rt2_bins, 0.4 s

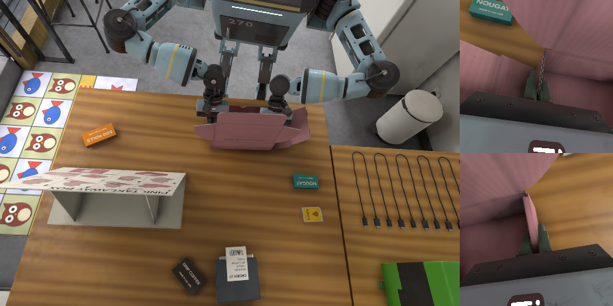R 517 -88 34, 51 7 -86, 15 -99 1, 9. L 507 139 26, 68 8 -73, 11 -99 0, 3. Base. Camera 984 -17 889, -42 1 -91, -15 99 8

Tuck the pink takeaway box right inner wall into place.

0 128 129 120 133 104 128 238 128 128 128 128 128 128 245 128 128 128
